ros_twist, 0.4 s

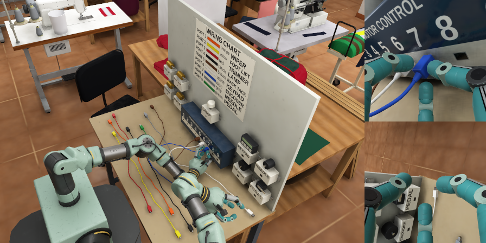R 536 -257 284, 70 -37 -62, -55 28 -79, 33, tips 0 -26 152, 20 11 146, -20 12 146. L 717 185 71, 81 59 -2, 59 -81 -2, 23, tips 0 11 145, 20 -11 145, -21 -11 146. Base. Camera 35 -682 1287, 39 63 -68, 86 -51 2

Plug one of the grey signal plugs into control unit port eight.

right_twist: {linear: {x: -0.001, y: 0.000, z: 0.000}, angular: {x: 0.00, y: 0.00, z: 0.00}}
right_gripper: {position: 0.033}
right_thumb: {thumb_x: 0.000, thumb_y: 0.000, thumb_z: 0.000}
right_index: {index_x: 0.000, index_y: 0.000, index_z: 0.000}
right_middle: {middle_x: 0.000, middle_y: 0.000, middle_z: 0.000}
left_twist: {linear: {x: -0.023, y: 0.023, z: 0.186}, angular: {x: -0.37, y: -0.14, z: 0.43}}
left_gripper: {position: 0.024}
left_thumb: {thumb_x: 0.000, thumb_y: 0.004, thumb_z: 0.008}
left_index: {index_x: -0.001, index_y: 0.000, index_z: 0.004}
left_middle: {middle_x: 0.003, middle_y: 0.000, middle_z: 0.005}
cmd_vel: {linear: {x: 0.000, y: 0.000}, angular: {z: 0.000}}
